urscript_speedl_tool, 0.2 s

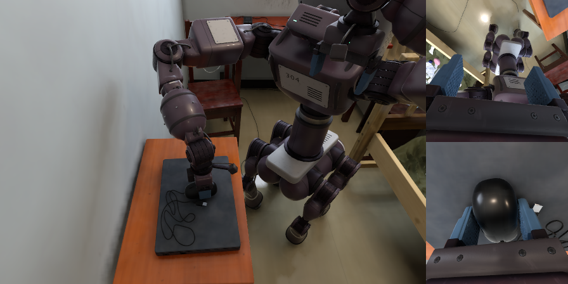R -41 738 531, 2 100 -1, 18 -1 -98, 58. L 268 300 503, 0 100 0, -69 0 72, 94. Camera 787, -1 70 71, 100 1 0

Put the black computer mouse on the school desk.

speedl(in_tool([0.001, 0.001, -0.079, 0.00, 0.00, 0.00]), a=5) # right
rq_move(109) # right
speedl(in_tool([0.000, 0.000, 0.000, 0.00, 0.00, 0.00]), a=5) # left
rq_move(0) # left
